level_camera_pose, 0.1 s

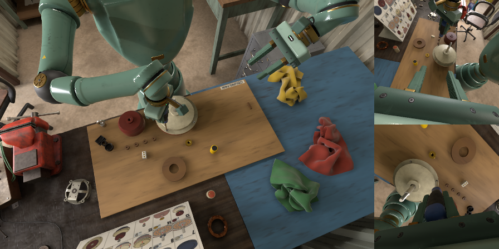R -81 584 272, 0 100 0, -35 0 -94, 29. L 207 442 360, -67 70 -23, -33 0 95, 45. Base. Camera 801, 0 93 38, 100 0 0
R480646318500600500465500406029 L552610340433570477467500595045 B500500500

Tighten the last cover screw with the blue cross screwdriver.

R479647318500600500426500432019
